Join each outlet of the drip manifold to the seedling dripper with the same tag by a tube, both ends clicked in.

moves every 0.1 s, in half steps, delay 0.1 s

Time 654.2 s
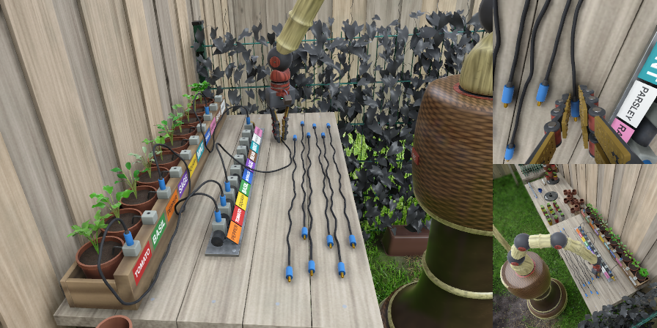C527 R518637580498600507403500474012e575485541

R496460496496502500500
R488436493492506499500
R479410491486512497500
R471392488478520495500
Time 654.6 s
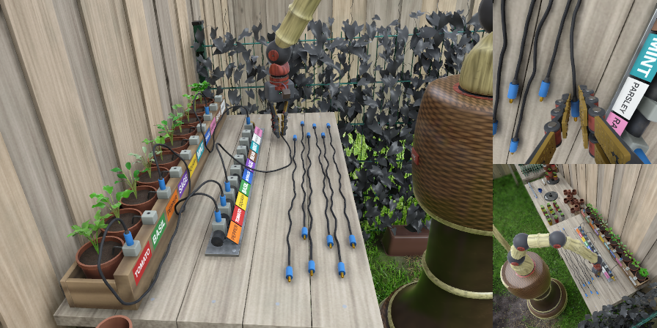C527 R516628579499600503403500477012e577479540

R459378485470526494500
R453374483466528496500
R451372481464528498500
R451370481464528500500
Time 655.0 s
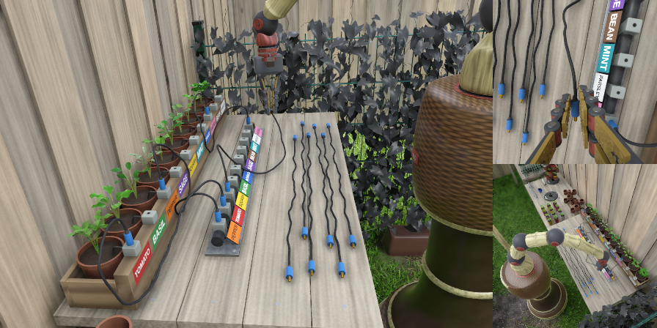C527 R508603576501599483400500495012e578472541

R449372479464530502500
R447374480466530504500
R437382480466530506500
R423392479465530508500
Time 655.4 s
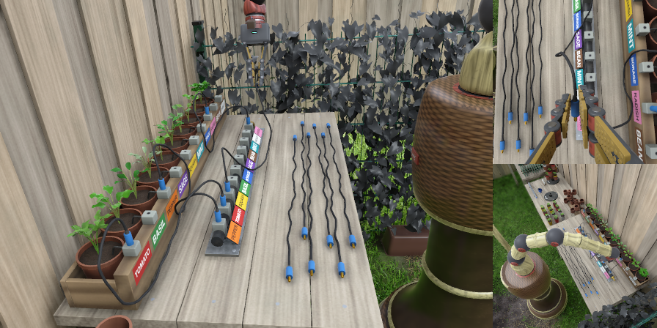C527 R497578572494592461401500516012e578469545

R409408476465530510500
R399420475465530512500
R402438465467530514500
R417460450467530516500
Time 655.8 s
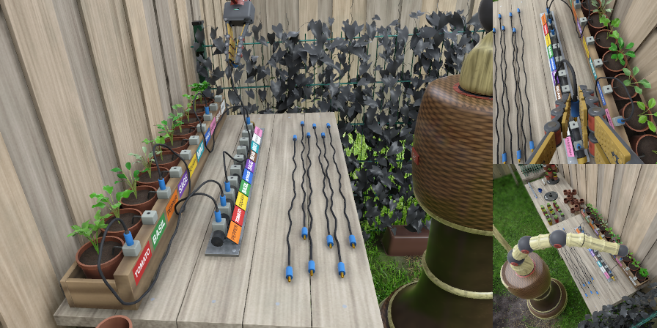C527 R477560568478579443407500536012e574475548

R441488428469532518500
R466516407469532520500
R485538391471532520500
R496552383473530520500
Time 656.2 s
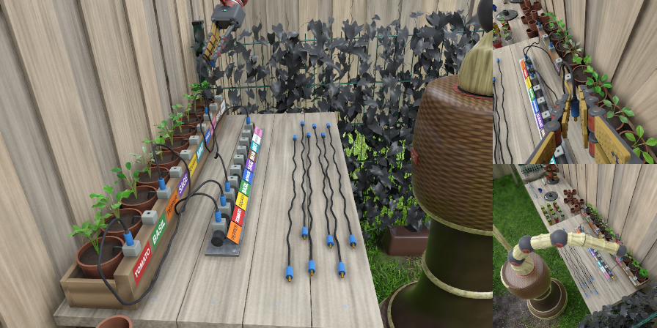C527 R466560552456561434417499555012e576471543

R500558382474530522500
R502562382474530522500
R504566386476530524500
R501570392478530525500
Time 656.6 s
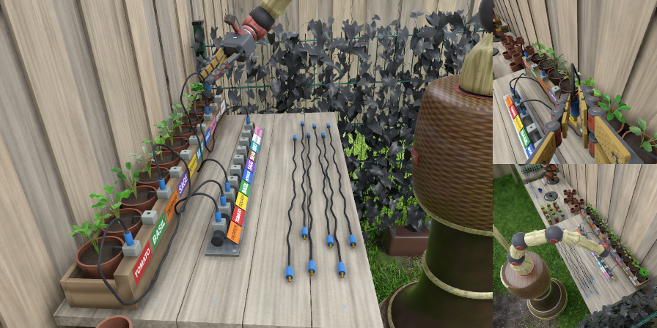C527 R465572528434540437430499572012e577473533

R500576406478530527500
R497582424480530527500
R492584447484528525500
R480574467488524523500
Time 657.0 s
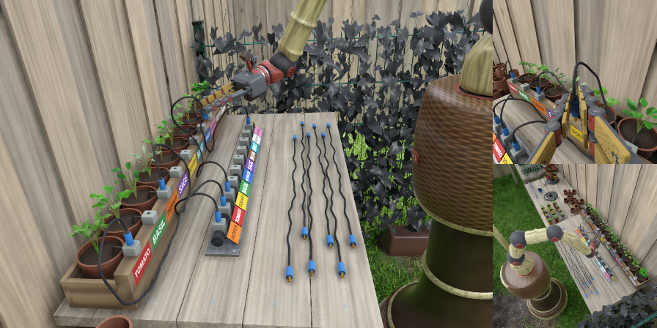C527 R463588510416518448447499585012e570488525

R467556484491518517500
R454538497495512510500
R447518506498506504500
R451506511500502502500
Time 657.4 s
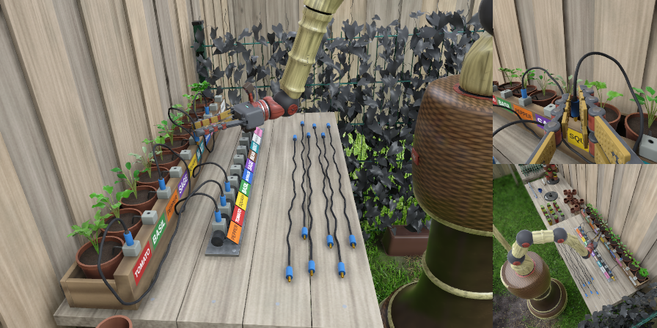C527 R455599507410506457457498590012e563503522

R465502510
R480498507
R492498503
hold
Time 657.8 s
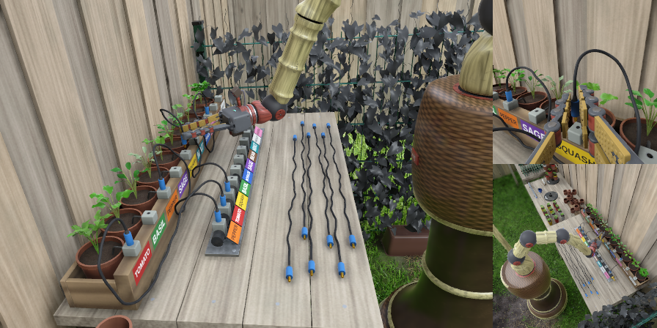C527 R448600509410505457457498590012e561506522

hold
hold
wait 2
R502496502
hold
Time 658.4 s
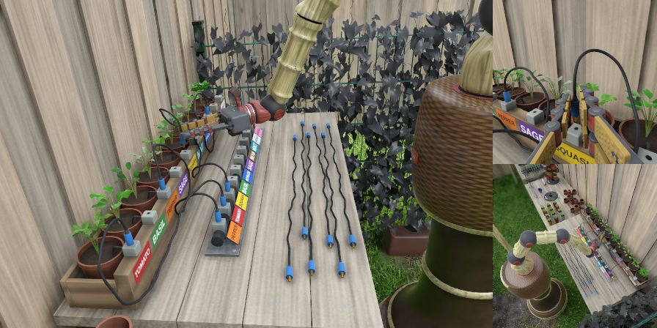C527 R447600509410505457457498590012e561506522

hold
hold
R504502500
R504506500
R504512500
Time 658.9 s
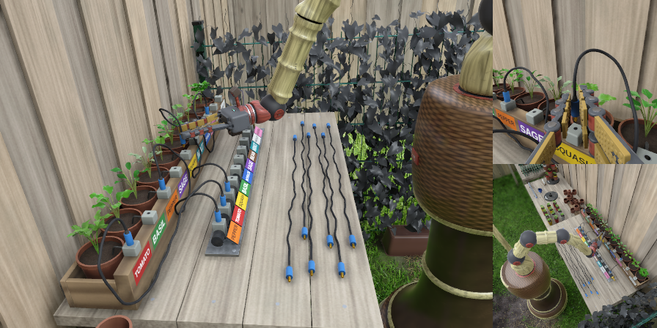C527 R448600510410505457457498590012e561507523

R504514500
R504516500500500498500
R504514500
R504514500500500498500
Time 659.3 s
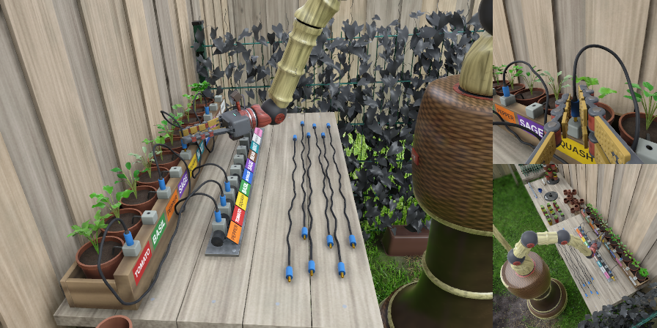C527 R448604510410506457457499590012e560509523

R506514498
R506512498502500496500
hold
R506508498500500496500
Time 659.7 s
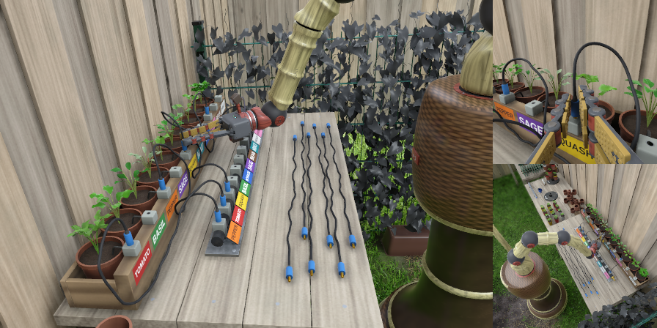C527 R448605510410506457457498590012e560510523

hold
R506510498
R506514498
R506520498500500494500
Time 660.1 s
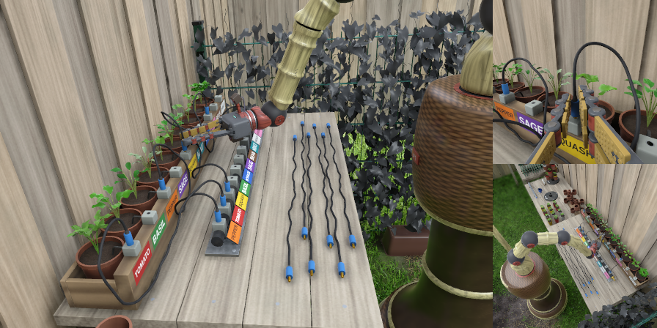C527 R448605510410506457457498590012e560511523

R508528497503500492500
R510536497
R510540495503500490500
R510538495
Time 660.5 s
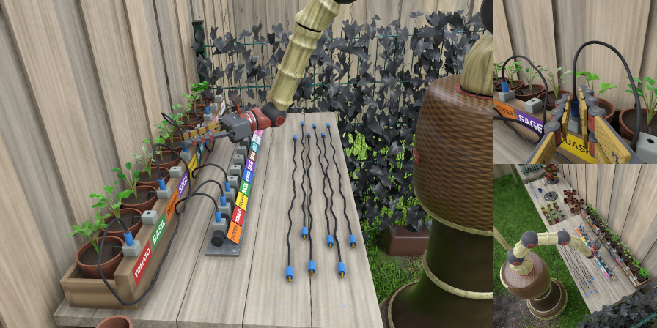C527 R448606510410506457457498590012e559512523

hold
hold
hold
R510536495
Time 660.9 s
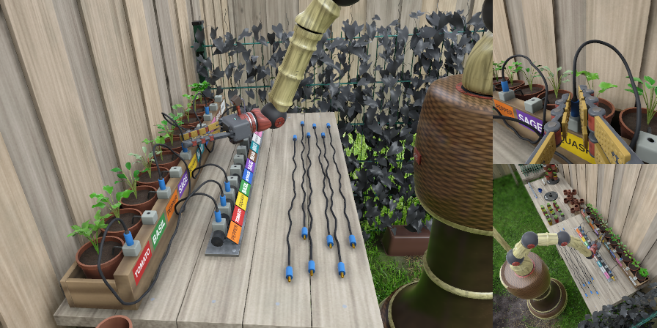C527 R448606510410506457457498590012e559513523

R508520497500502494500
R504504498498502498500
R502496500
R502492500500500500500
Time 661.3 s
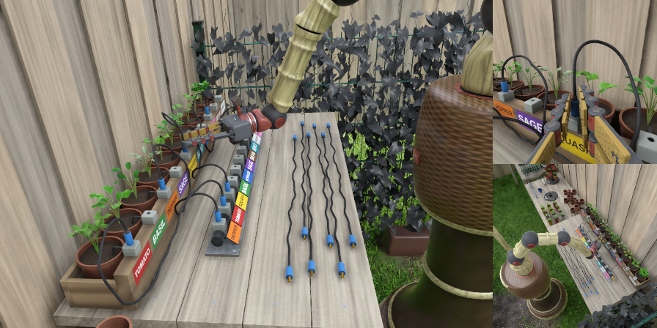C527 R448606510410506457457499590012e559512523

R502494500
R502496500500500500500
hold
hold
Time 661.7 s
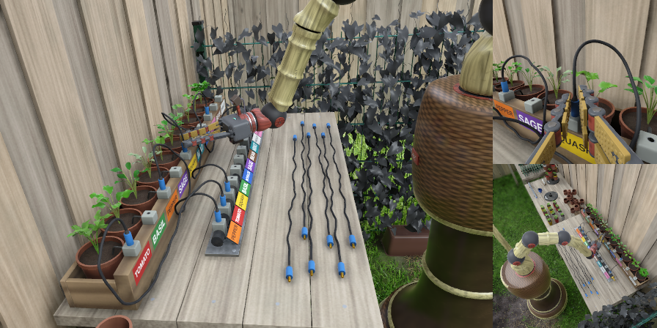C527 R448606510410506457457499590012e560511523

R502496500500500500510
hold
hold
hold
hold
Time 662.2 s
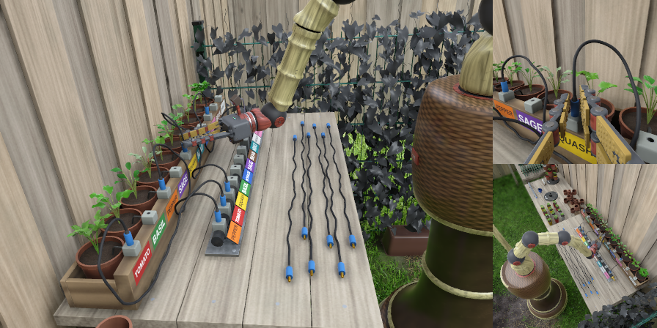C527 R448606510410506457457499590023e560511523

hold
hold
R510494503
R518490505
R531476514
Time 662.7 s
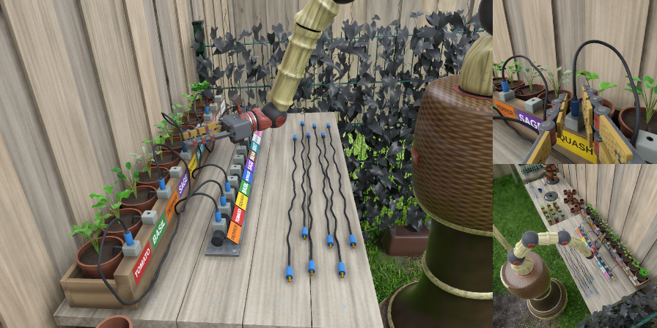C527 R449606510410506457457499590022e560510524

R545464519500498500500
R557456514502488494500
R562456500507476488500
R557460480513458481500
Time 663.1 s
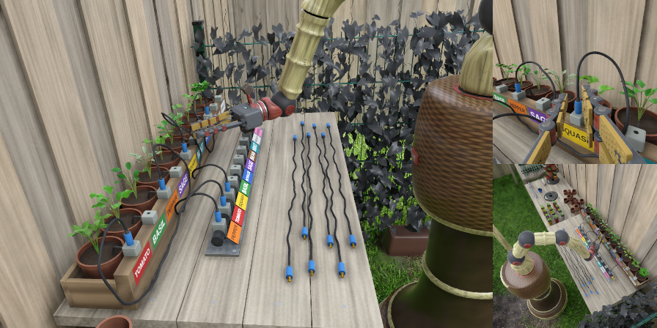C527 R460598513414510451450499587022e566499528

R553476461520444471500
R548484447530432468500
R546490439538424469500
R546492437542420473500
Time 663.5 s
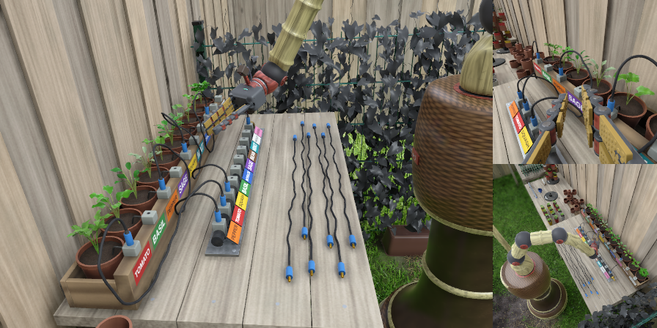C527 R470595502448538424417498556022e567487529

R548494437546420479500
R548494437549420485500
R548492439551422491500
R546492441550422499500
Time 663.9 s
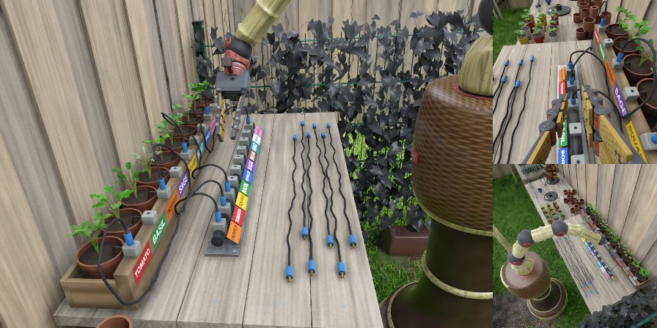C527 R480594490497568427400499503022e561481519

R544490439550422505500
R542494437547420513500
R541498433541418517500
R537508424531416520500
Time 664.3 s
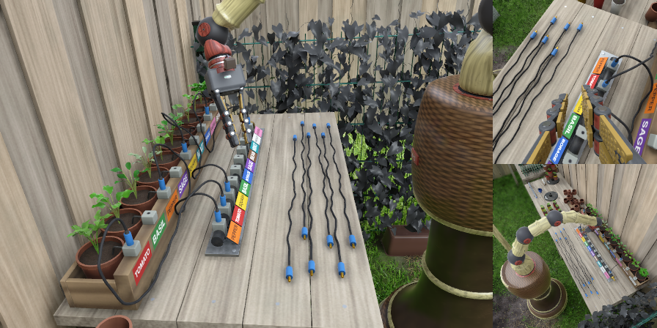C527 R489594477524588460414499449022e560475500

R532516416523414520500
R530526408517412519500
R527530404511410517500
R527532402507410517500
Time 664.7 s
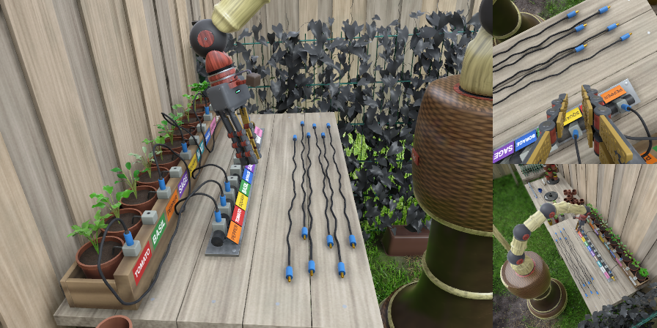C527 R494599458527596489462500408022e562474480

R525532401503410518500
R527532402499410518500
R525532401497412518500
R525534403493412518500
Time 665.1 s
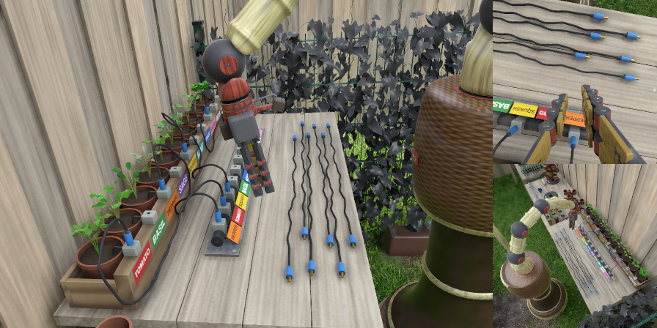C527 R499607437517598505527500404022e567476463

R524534405491410517500
R526534414487410515500
R527536422485412513500
R527538432483414509500
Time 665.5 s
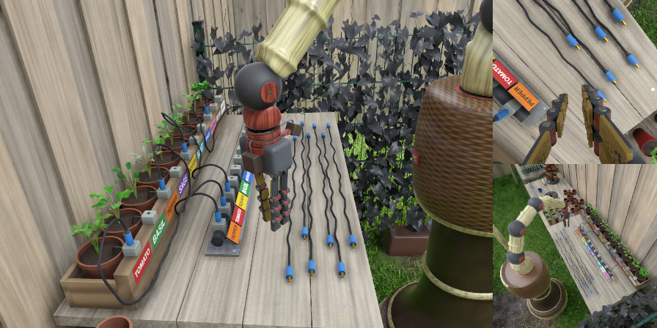C527 R504615417503600504580500440022e572477453

R528540440485420507500
R521536453486434505500
R516532467488450503500
R509520483492472501500
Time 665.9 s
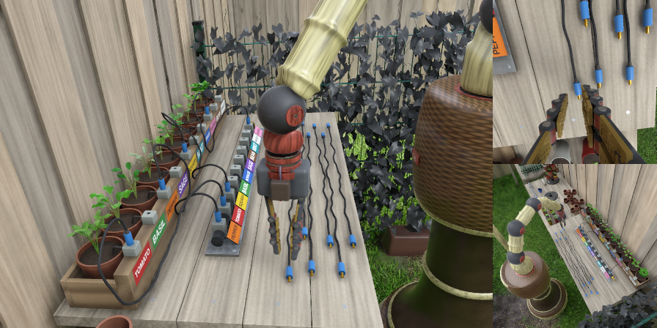C527 R508624407499600495599500486022e573481449

R507510492496488500500
R504502498
hold
hold
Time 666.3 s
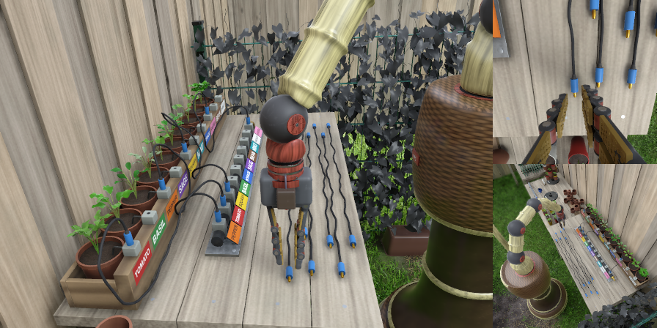C527 R509626405500600493600500491022e573482448

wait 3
R502496504
hold
hold
Re510524507
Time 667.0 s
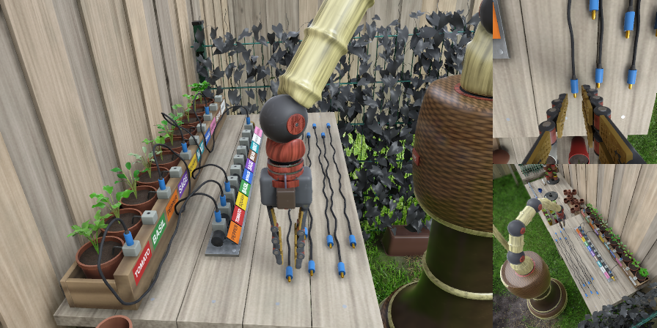C527 R509626406500600493600500491022e573482449

Re510524507
hold
R504500506
R503508512
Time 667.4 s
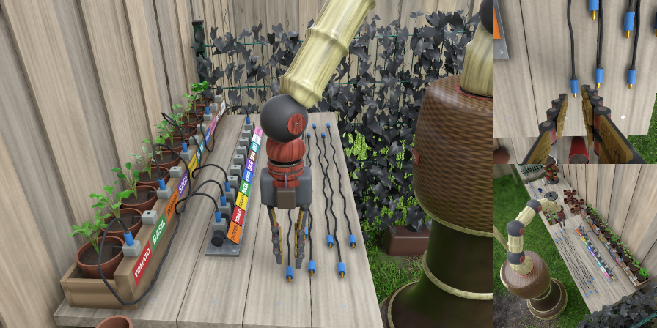C527 R509626406500600493600500491022e574484449

R504522522
R504534528500498502500
R504538526
R505532516
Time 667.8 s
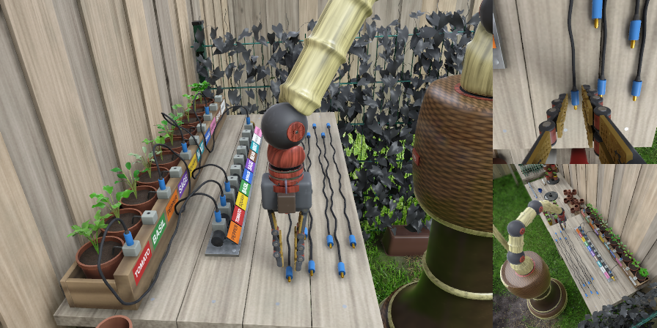C527 R509633411499600493600500492022e572487451

R503520508
R504510504
R502502502
hold
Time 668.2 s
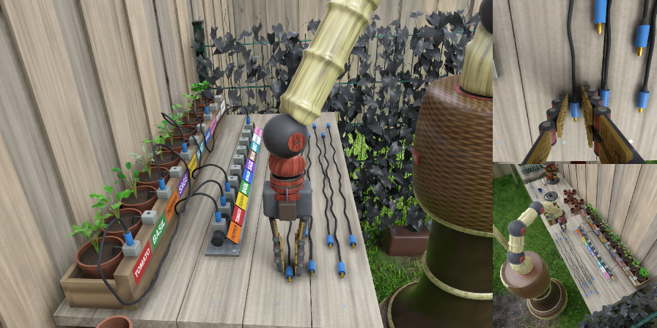C527 R510636411499600493600500492022e571489451

hold
R502500502498500500478
hold
hold
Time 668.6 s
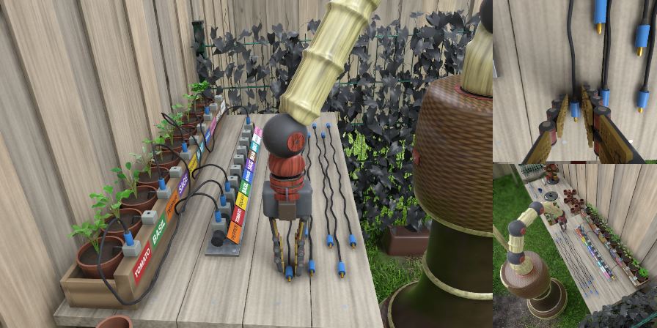C527 R509636411500600493600500492022e571489451

hold
hold
hold
hold
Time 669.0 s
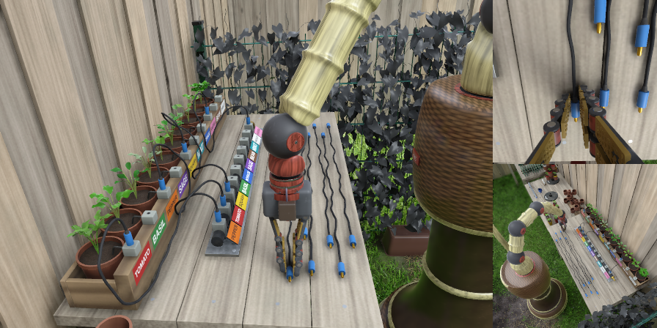C527 R510637411500600493600500492013e571489451

hold
hold
hold
hold
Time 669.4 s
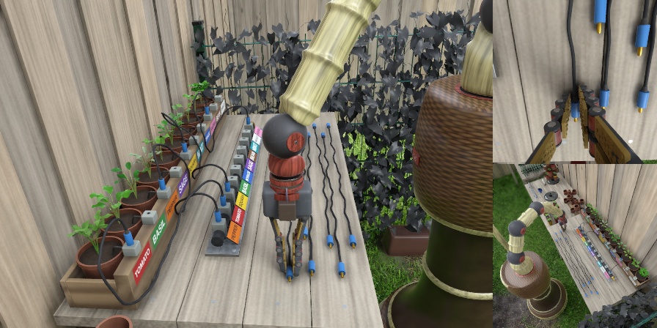C527 R510637411500600493600500492012e571489451

hold
R502492502
R502482502
R497464508506498500500
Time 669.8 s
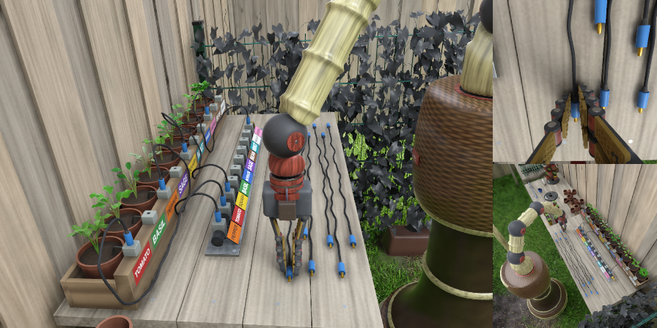C527 R509636411499600493600500492012e572488451

R489442517512494499500
R478422531522486499500
R467410546532480500500
R456400557542474501500
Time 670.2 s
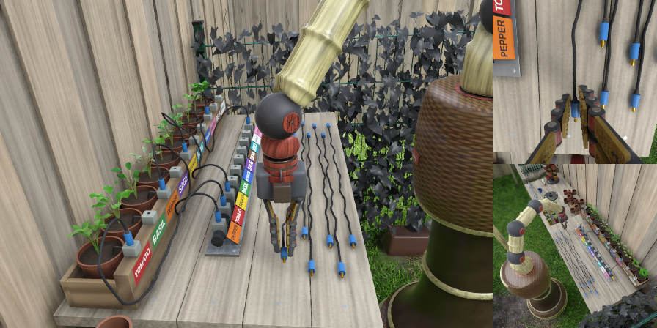C527 R505622417499600507600501501012e573482451

R449396567548472503500
R447396571550470505500
R447396573551470510500
R445400574551468512500
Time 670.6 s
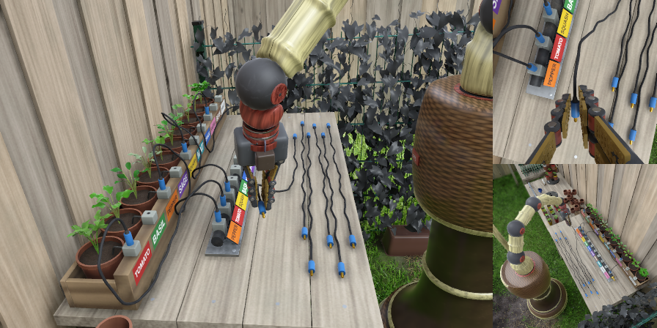C527 R494601431491592538598500522012e574477449

R441408576551468515500
R436422582549470517500
R430440587549470519500
R425458595547468523500
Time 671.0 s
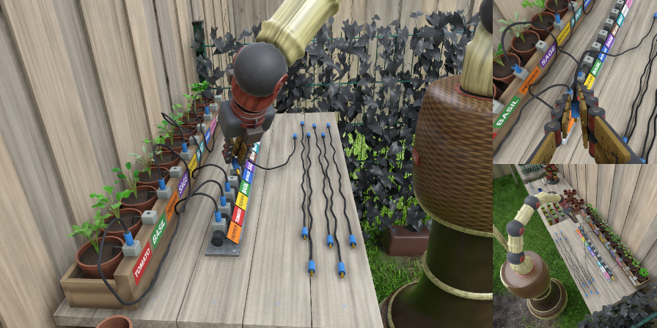C527 R480585448471572563591499542012e575475450

R421474601546468525500
R425488599544468527500
R436504592542468531500
R453526579540468533500
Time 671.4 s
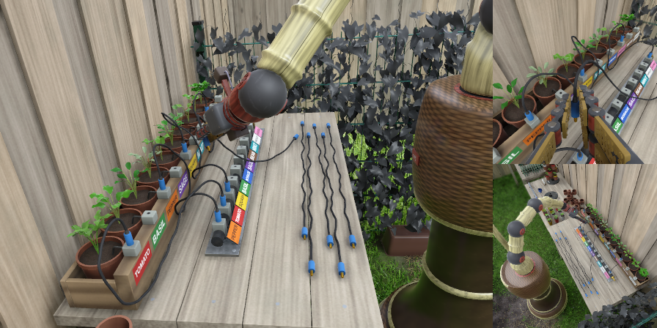C527 R464583468445543572579499561012e572482454

R471548566538468533500
R481562551534472532500
R480564535526476528500
R466550522519482519500
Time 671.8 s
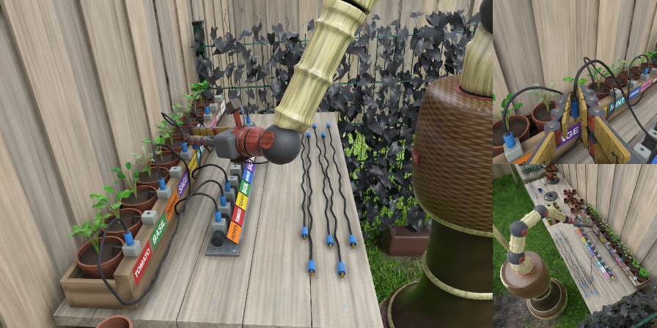C527 R458594479426513566566498575012e566500458

R453532513509488513500
R449516509504494506500
R454506505
R466500502
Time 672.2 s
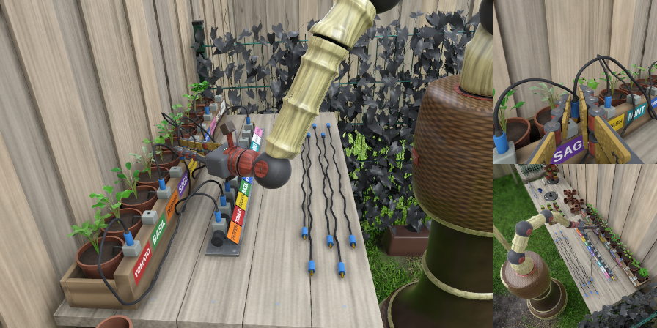C527 R447599480422505562562498578012e560511460

R480498503
R492498501
R498496502
Re504524500
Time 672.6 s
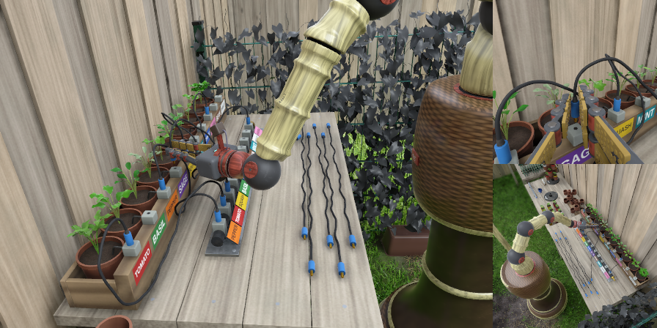C527 R444599480422505562562498578012e559513460

Re506524500
hold
hold
hold
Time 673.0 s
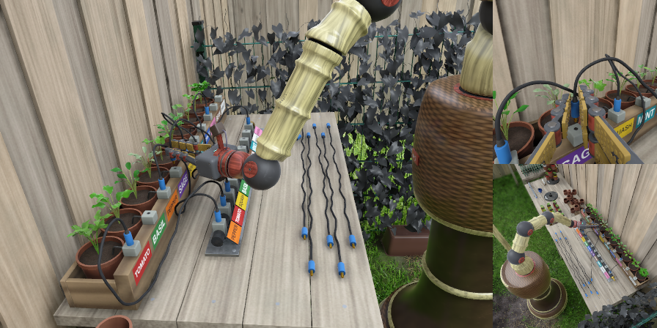C527 R444599480422505562562498578012e560514460

R502502502
R504506502
R504512502
R504512502
R504514502
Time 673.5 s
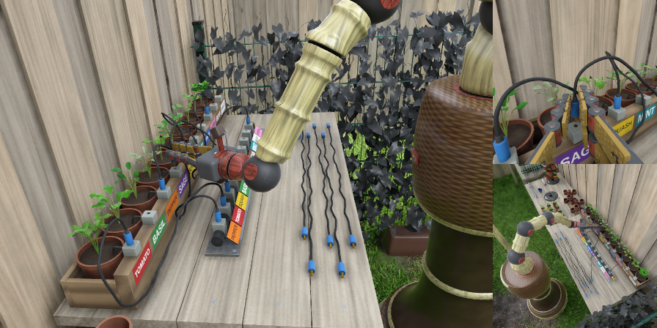C527 R444602480422506562562498578012e560516460

R504516502
R506516502500500500500
R506514502
R506514504
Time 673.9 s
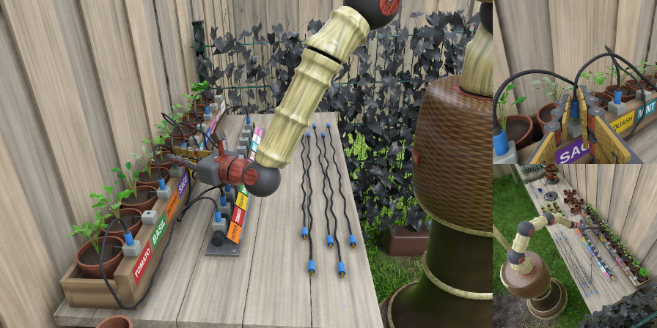C527 R444604480422506563563499578012e559518460

hold
hold
hold
R506510502495498492500
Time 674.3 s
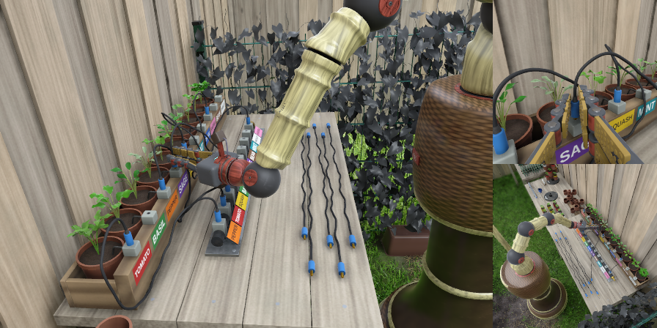C527 R444604480422506563563499578012e559518460

R506510502491498483500
R508520503487498481500
R512530503487500483500
R514540503491500485500
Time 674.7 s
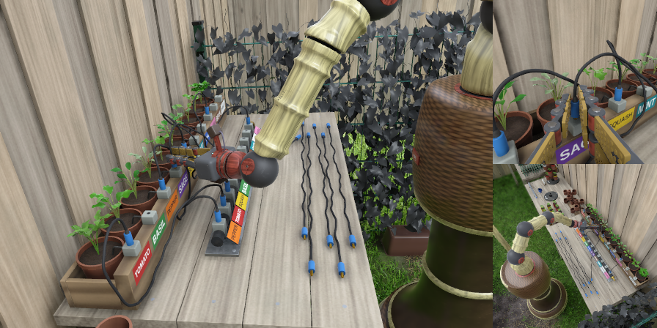C527 R444604481423516562562499578012e559513461

R516548503493500485500
R514548505
R512540505
hold
